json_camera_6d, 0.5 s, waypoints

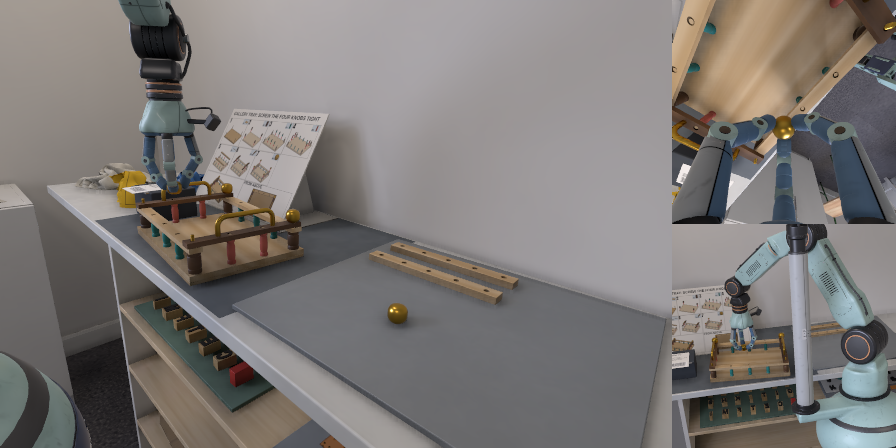R -308 -78 725, -3 96 29, -66 20 -72, 21, tips 0 -19 146, 16 9 146, -15 9 146. Base. Camera 284, 3 -95 -30
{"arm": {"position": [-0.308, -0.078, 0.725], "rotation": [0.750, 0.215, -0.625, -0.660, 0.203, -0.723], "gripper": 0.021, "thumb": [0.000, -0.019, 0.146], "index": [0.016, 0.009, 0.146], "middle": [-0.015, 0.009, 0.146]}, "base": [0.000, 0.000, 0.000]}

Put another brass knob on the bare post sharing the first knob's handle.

{"arm": {"position": [-0.398, -0.091, 0.795], "rotation": [0.998, 0.044, -0.035, -0.046, 0.297, -0.954], "gripper": 0.006, "thumb": [0.000, -0.009, 0.142], "index": [0.004, 0.002, 0.140], "middle": [-0.003, 0.000, 0.139]}, "base": [0.000, 0.000, 0.000]}
